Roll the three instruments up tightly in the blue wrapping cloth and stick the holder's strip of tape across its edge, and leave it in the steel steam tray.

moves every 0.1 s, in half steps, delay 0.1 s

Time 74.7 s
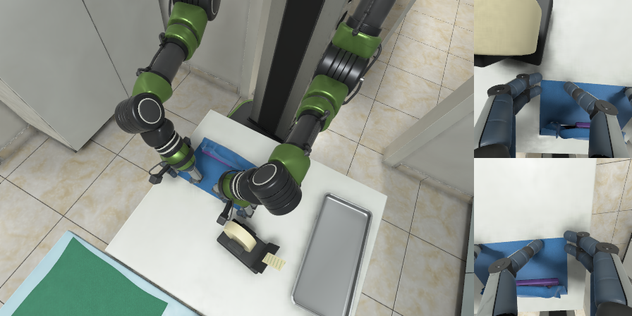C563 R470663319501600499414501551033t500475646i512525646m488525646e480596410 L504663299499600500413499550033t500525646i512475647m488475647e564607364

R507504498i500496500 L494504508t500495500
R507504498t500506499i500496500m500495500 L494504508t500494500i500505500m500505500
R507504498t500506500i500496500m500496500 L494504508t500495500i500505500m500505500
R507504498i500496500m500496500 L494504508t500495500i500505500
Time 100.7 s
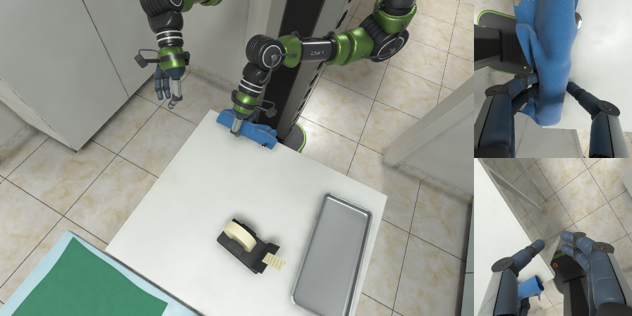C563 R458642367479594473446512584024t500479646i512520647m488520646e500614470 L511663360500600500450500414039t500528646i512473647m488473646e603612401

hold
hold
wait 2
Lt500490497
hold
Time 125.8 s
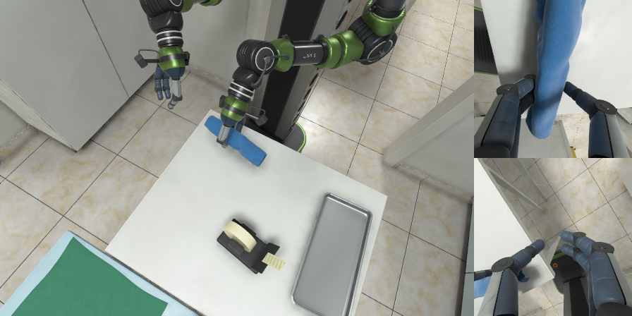C563 R458642366479594473446512584024t500479646i512520647m488520646e500614470 L501657345490598484451481415019t500523644i512487646m488486646e595613400

hold
Lt500497499i500503499m500502499
hold
Li500503500
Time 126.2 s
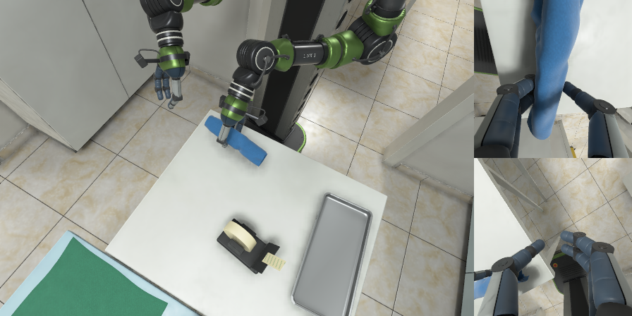C563 R458642367479594473446512584024t500479646i512520647m488520646e500614470 L501656345490598484451481415017t500521645i512487646m488487646e595613400

hold
hold
Lm500502500
Lt500498500
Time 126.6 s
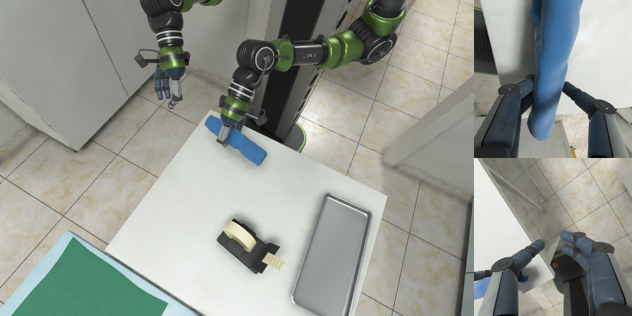C563 R458642367479594473446512584024t500479646i512520647m488520646e500614470 L501656345490598484451481415016t500521644i512488646m488487645e595613400

Li500502499
Lt500497500
Li500503499
Lt500497499m500502500
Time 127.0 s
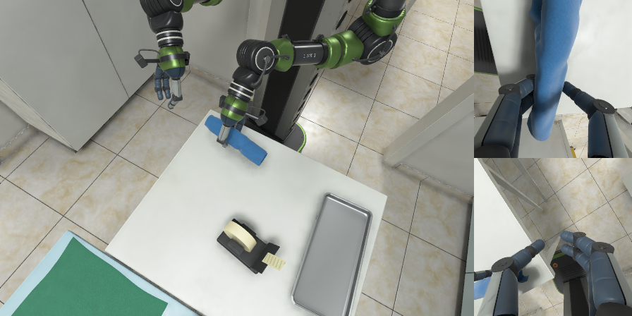C563 R458642367479594473446512584024t500479646i512520647m488520646e500614470 L501656345490598484451481415015t500520645i512489646m488488645e595613400

hold
Lt500497499
hold
hold
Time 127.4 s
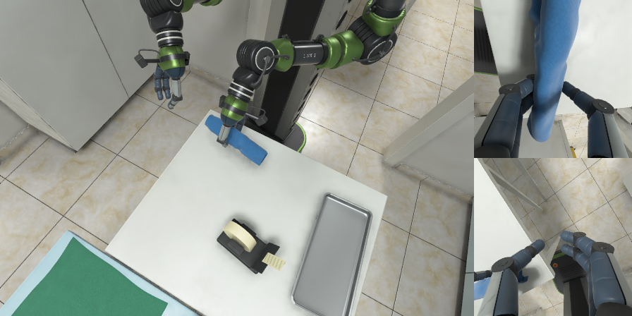C563 R458642367479594473446512584024t500479646i512520647m488520646e500614470 L501656345490598484451481415013t500519645i512489646m488489646e595613400

hold
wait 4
L504488495
L506472487
L510448472500498500500
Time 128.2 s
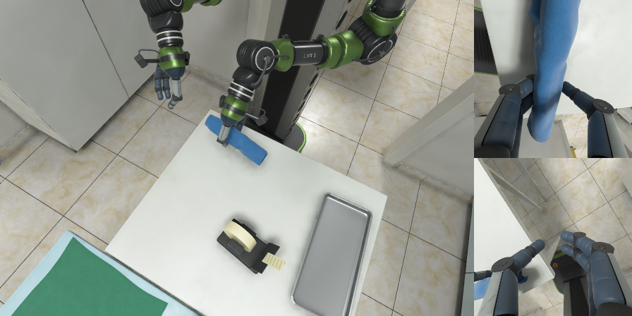C563 R458642367479594473446512584024t500479646i512520647m488520646e500614470 L501656345490598484451481415013t500519645i512489646m488489646e595613400

L514428460500496500500
L520408444500488500500
L524396429500478500500
L529396416498464499500i500503500
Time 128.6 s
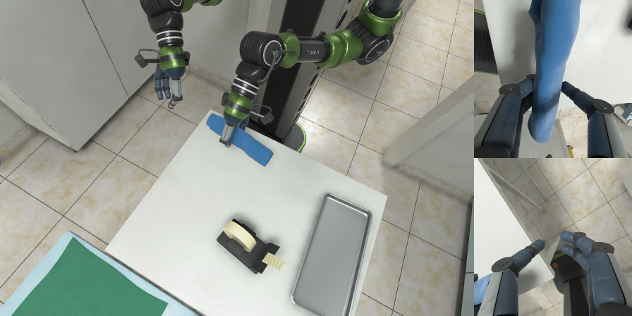C563 R458642367479594473446512584024t500479646i512520647m488520646e500614470 L503646338491598484453481414013t500519645i512489646m488489646e592614399

L531402407498452499500
L535412397498444499500
L535420390500440500500m500502499
L539430382500438500500
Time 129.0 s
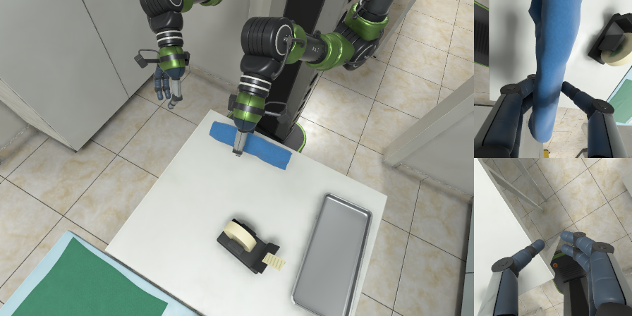C563 R458642366479594473446512584024t500479646i512520647m488520646e500614470 L508629323495598482476481405012t500519645i512490646m488489646e580614393

L541438379498436499500m500502500
L542448375498436499500t500497499
L543456370498436499500
L544464369498436499500i500503499
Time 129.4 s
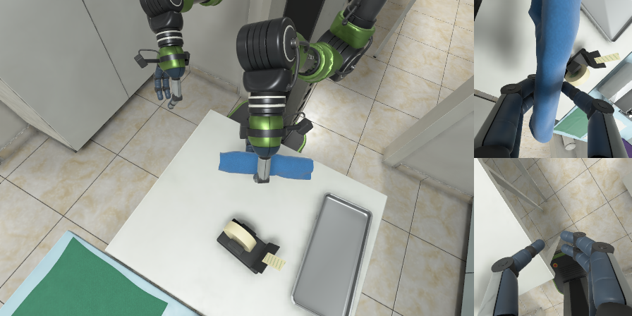C563 R458642366479594473446512584024t500479646i512520647m488520646e500614470 L514618302501598481512481402012t500519645i512490646m488490646e566611380

L544470366498436499500
L544478366498436499500
L544484366498438499500m500502499
L544494366498440499500
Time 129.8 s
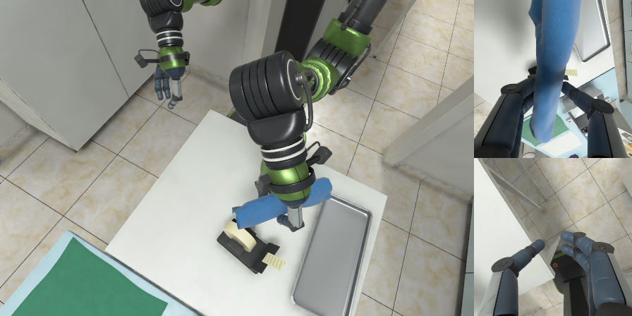C563 R458642366479594473446512584024t500479646i512520647m488520646e500614470 L523613276509598484551482416011t500519644i512490646m488490646e554601357

L544500369498444499500
L543512373498454499500
L541524382498466499500
L534542404498480499500
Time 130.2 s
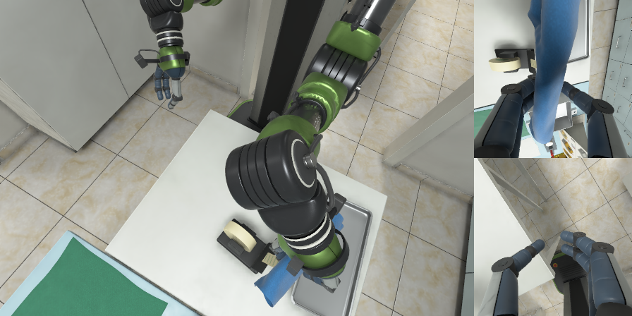C563 R458642366479594473446512584024t500479646i512520647m488520646e500614470 L530614253515598488574481436011t500519644i512490646m488491646e551589340

L525558428499490502500
L514574457499496502500
L506584479
L501584496
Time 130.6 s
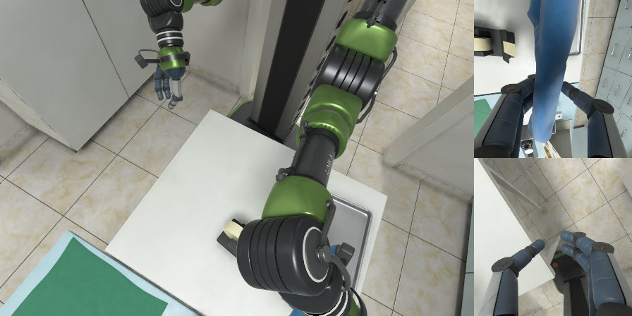C563 R458642366479594473446512584024t500479646i512520647m488520646e500614470 L535622241515598489579481441011t500519644i512491646m488491645e551584334

L499576502
L500558503
L500540503
L500520503
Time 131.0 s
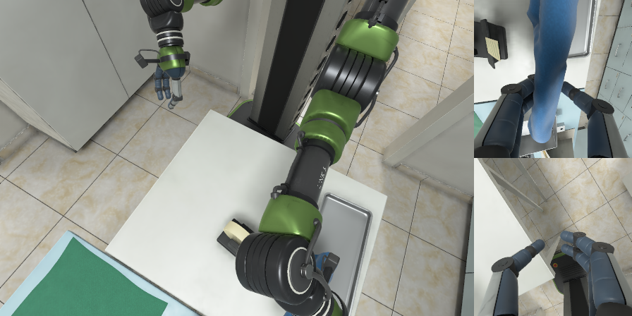C563 R458642366479594473446512584024t500479646i512520647m488520646e500614470 L535636240515598489579481441011t500519644i512491646m488491645e552584334

hold
hold
hold
hold
hold
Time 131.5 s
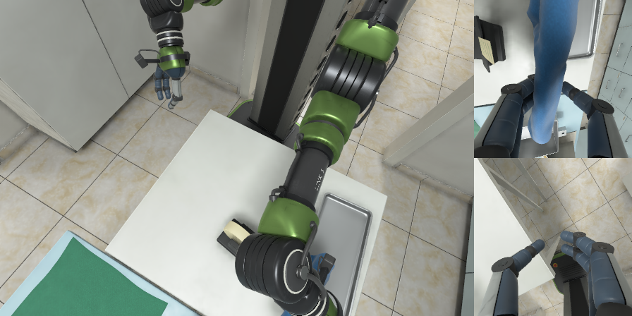C563 R458642366479594473446512584024t500479646i512520647m488520646e500614470 L535639240515598489579481441011t500519644i512491646m488491645e552585334

L499496504
hold
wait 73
L496498505
L490502510501502498500
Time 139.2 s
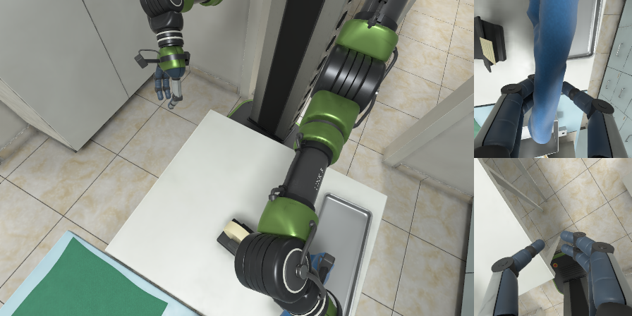C563 R458642366479594473446512584024t500479646i512520647m488520646e500614470 L534639240515598489579481441011t500519644i512491646m488491645e552585334

L479506516504504495500
L470508522507504495500
L464510525507504495500
L464508525507504495500
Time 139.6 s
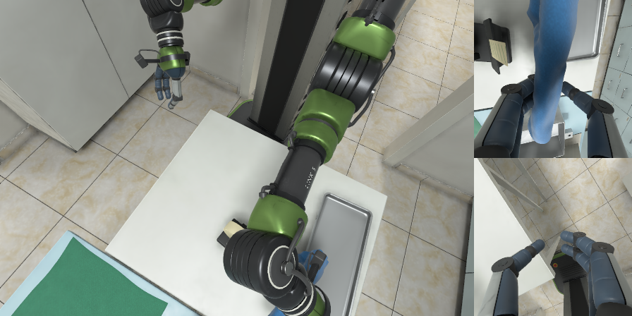C563 R458642366479594473446512584024t500479646i512520647m488520646e500614470 L531640242517598491577481439011t500519644i512491646m488491645e550584334

L468508523
L474502520
L478500521
L479498519
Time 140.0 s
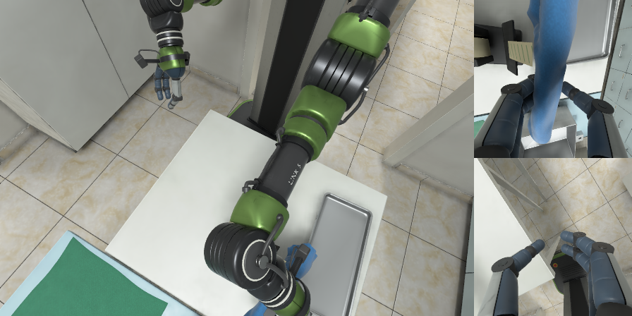C563 R458642366479594473446512584024t500479646i512520647m488520646e500614470 L525642246519598493576481438011t500519644i512491646m488491645e546583335

L481496521
L481496518
L479494519
L479494519
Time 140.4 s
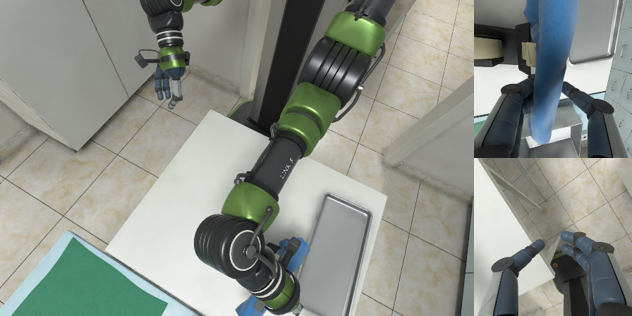C563 R458642366479594473446512584024t500479646i512520647m488520646e500614470 L522641249519598493576481438011t500518644i512491646m488491645e545583336

L481494521
L482494519
L482496519
L481496518
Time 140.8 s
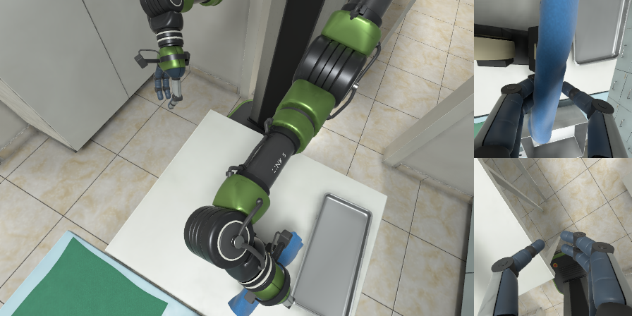C563 R458642366479594473446512584024t500479646i512520647m488520646e500614470 L518641252519598493576481438011t500518644i512491646m488491645e544584338

L479498519
L479496519
L479496519
L481496518
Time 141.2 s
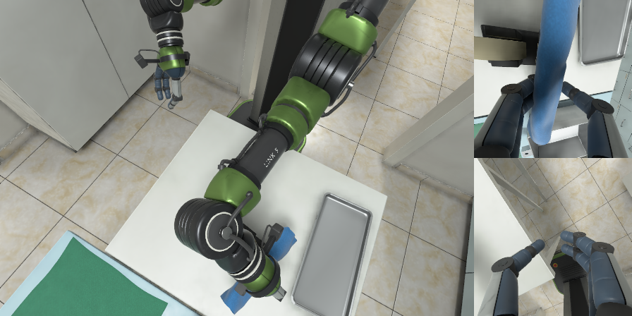C563 R458642366479594473446512584024t500479646i512520647m488520646e500614470 L515641255519598493576481438011t500518644i512491646m488491645e542584339

L482496519
L482494519
L482490519
L482484516
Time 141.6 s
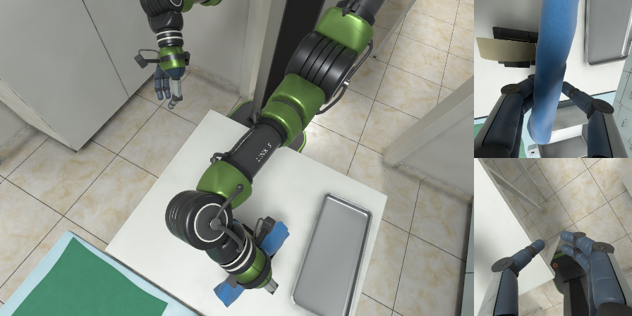C563 R458642366479594473446512584024t500479646i512520647m488520646e500614470 L511641258519598493576481438011t500518644i512491646m488491645e541584341

L486476514
L487470513
L491460511
L492454509
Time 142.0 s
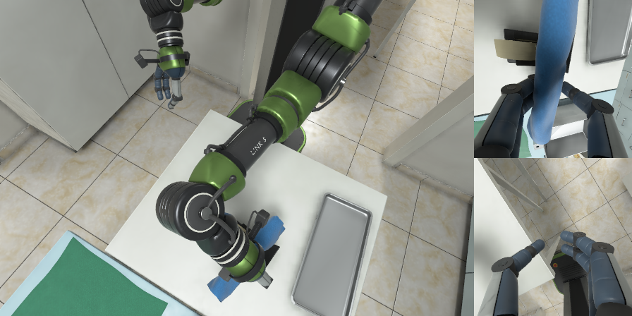C563 R458642366479594473446512584024t500479646i512520647m488520646e500614470 L508636260519598493576481438011t500518644i512491646m488491645e539585342

L495448506
L496448505
L499456504
L499468504
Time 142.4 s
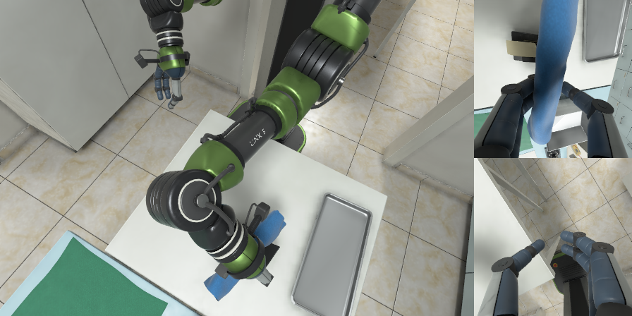C563 R458642366479594473446512584024t500479646i512520647m488520646e500614470 L507628260519598493576481438011t500518644i512491646m488491645e539584342

hold
L500490503
hold
hold
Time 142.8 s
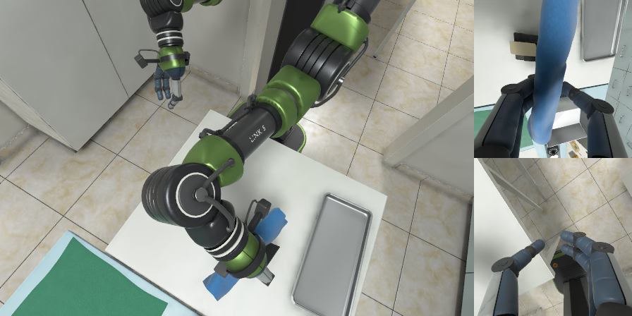C563 R458642366479594473446512584024t500479646i512520647m488520646e500614470 L507626261519598493576481438011t500518644i512491646m488491645e538584342

hold
hold
hold
hold
hold
L503498503
hold
hold
L502498501
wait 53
L514502501
L532506502501498498500
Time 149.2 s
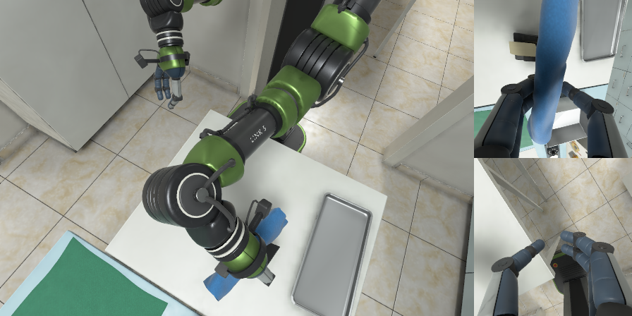C563 R458642366479594473446512584024t500479646i512520647m488520646e500614470 L507626260519598493576481438010t500518644i512491646m488491645e539584342

L563516502503496500500
L590522500503492500500
L620532502504490501500
L638536501504488501500
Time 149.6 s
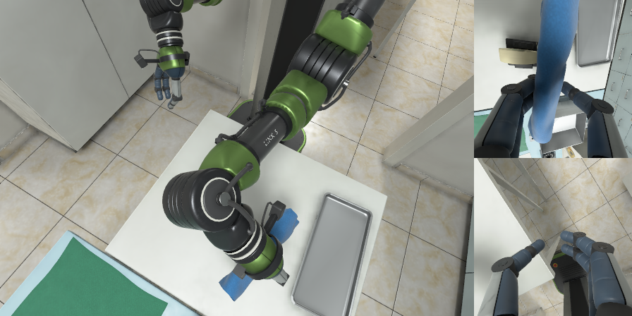C563 R458642366479594473446512583024t500479646i512520647m488520646e500614470 L516628260519598495577481439010t500518644i512491646m488491645e543588343

L648540501504486501500
L651542501504484501500
L651542501504484501500
L648540501504484501500
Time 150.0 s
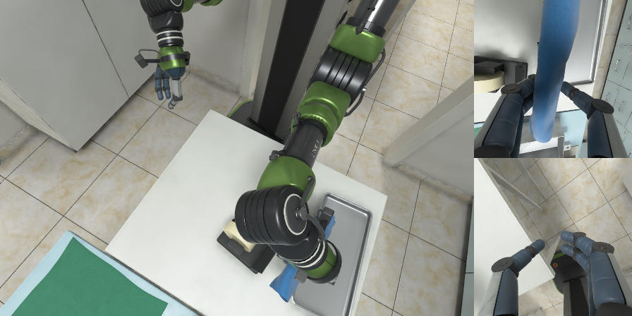C563 R458642366479594473446512583024t500479646i512520647m488520646e500614470 L540635260519598499582484445010t500518644i512491646m488491645e556596346

L636536500504486501500
L620532502503488500500
L591524502503492500500
L564516503501494498500
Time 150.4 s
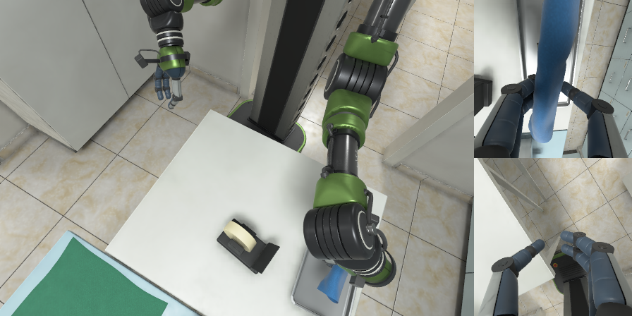C563 R458642366479594473446512583024t500479646i512520647m488520646e500614470 L564642260517598503587486452010t500518644i512491646m488491645e567600348

L534508502
hold
L503498503
hold
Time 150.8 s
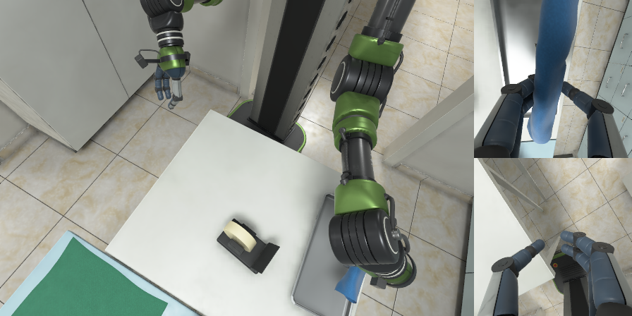C563 R458642366479594473446512584024t500479646i512520647m488520646e500614470 L572645260518598504588486454010t500518644i512491646m488491645e570601349

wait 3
L497496503
hold
hold
L500496503
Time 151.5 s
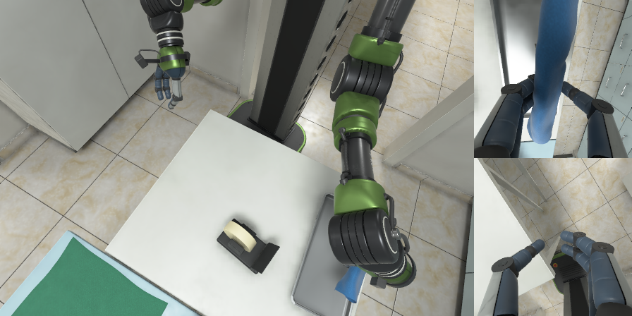C563 R458642366479594473446512584024t500479646i512520647m488520646e500614470 L572645260518598504588486454010t500518644i512491646m488491645e570601349

hold
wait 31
L500504503502500501500
L500514503
L499528502503500503500
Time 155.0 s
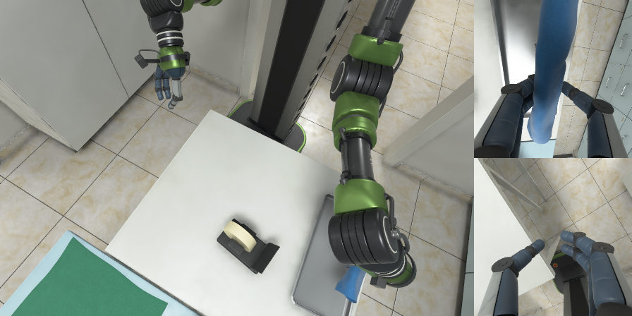C563 R458642366479594473446512584024t500479646i512520647m488520646e500614470 L572645260518598504588486454010t500518644i512491646m488491645e570601349

L497538503503500503500
L495544503505498504500
L492544507503498505500
L488538508505498507500
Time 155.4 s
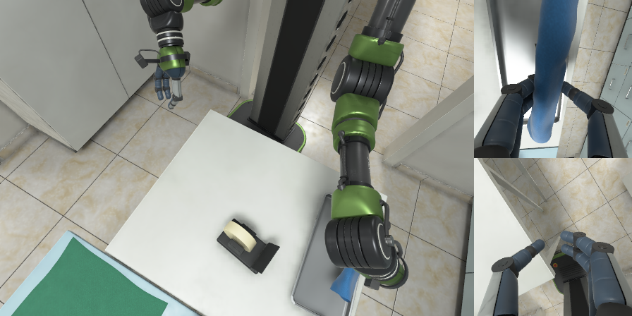C563 R458642366479594473446512584024t500479646i512520647m488520646e500614470 L572651260516598507588488454010t500518644i512491646m488491645e570601348

L486532511502500507500
L482524513502500507500
L482522513502500507500
L480518512504498508500
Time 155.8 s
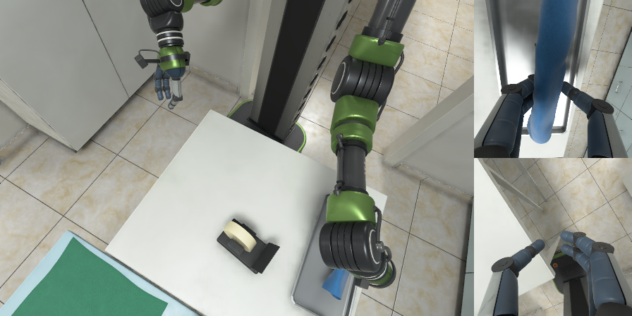C563 R458642366479594473446512584024t500479646i512520647m488520646e500614470 L569658262512599509589493454010t500518644i512491646m488491645e570601348

L483516512
L484512510503498505500
L484510510503500505500
L488508508503500505500
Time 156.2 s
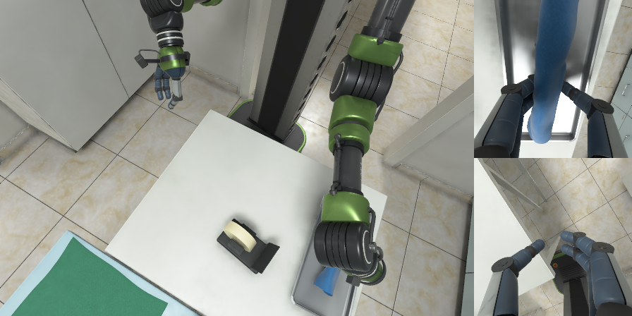C563 R458642366479594473446512584024t500479646i512520647m488520646e500614470 L566661263509599511589497455010t500518644i512491646m488491645e569600348

L491504508502500504500
hold
L497498503
hold
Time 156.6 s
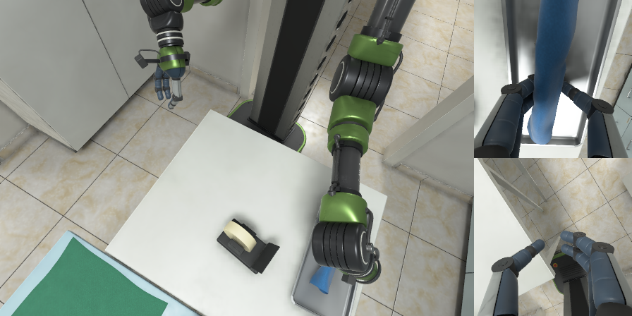C563 R458642366479594473446512584024t500479646i512520647m488520646e500614470 L564662264506599512589500455010t500518644i512491646m488491645e569601348

hold
hold
hold
L500498503
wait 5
Lt500498500i500502499m500500501
L497498503t500503500i500495500m500493501
Lt500511501i500483501m500482502
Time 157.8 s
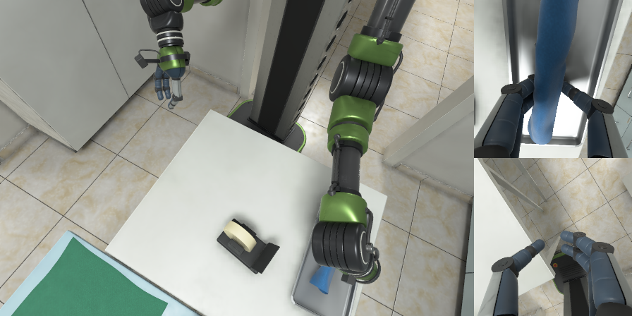C563 R458642366479594473446512584024t500479646i512520647m488520646e500614470 L564662264506599512589500455011t500519644i512490646m488491645e569600348

L496498505t500516501i500477501m500478501
Lt500515501i500478500m500477501
Lt500508500i500488499m500481500
L497498503m500485500
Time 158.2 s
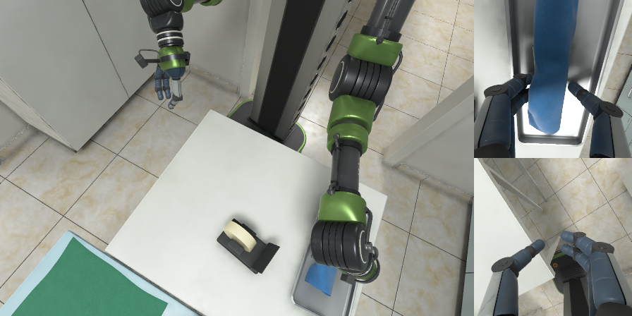C563 R458642366479594473446512584024t500479646i512520647m488520646e500614470 L564662264506599512589500455050t500535646i512467647m488468646e569601348

Li500499500m500489500
L497498503
L497498503m500497500
L496498505m500500501
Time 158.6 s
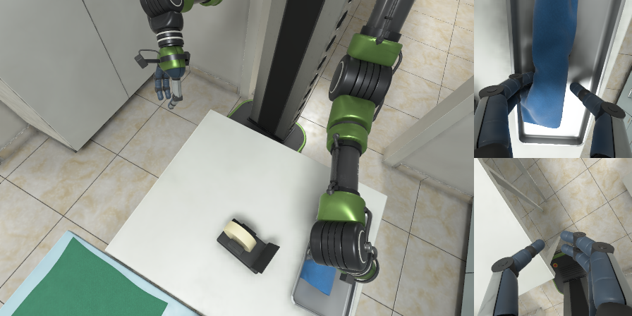C563 R458642366479594473446512584024t500479646i512520647m488520646e500614470 L563662265506599512589500455056t500535645i512465647m488459646e569601348

Lm500502500
Lm500503500
Lm500504500
Lm500505500
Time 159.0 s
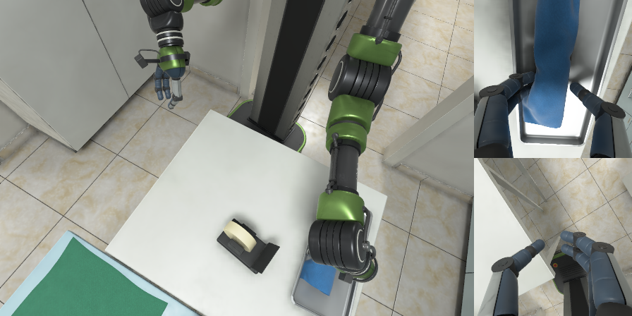C563 R458642366479594473446512584024t500479646i512520647m488520646e500614470 L563662265506599512589500455055t500535645i512465647m488461646e569601348

Lm500505500
Lm500505500
hold
Lm500503501
hold
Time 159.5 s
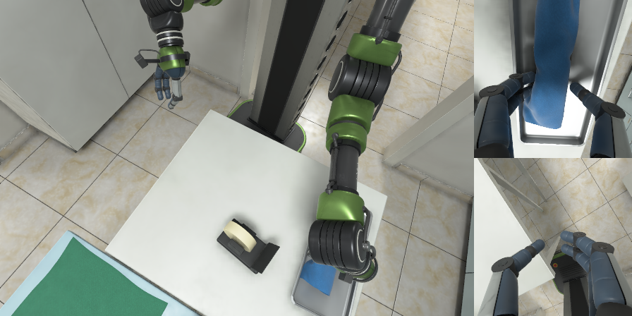C563 R458642366479594473446512584024t500479646i512520647m488520646e500614470 L563662265506599512589500455053t500535645i512465647m488466646e569601348

Lt500506500i500495500m500495501
Lm500494500
L499498502i500495500m500492500
L497496503m500493500
L496490505m500494500
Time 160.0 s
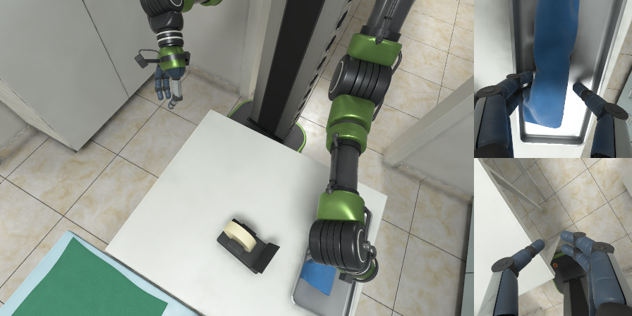C563 R458642366479594473446512584024t500479646i512520647m488520646e500614470 L563662265506599512589500455062t500541645i512461647m488462647e569601348

L496484505m500497500
L496476505m500499500
L496468505
L495458506m500502500
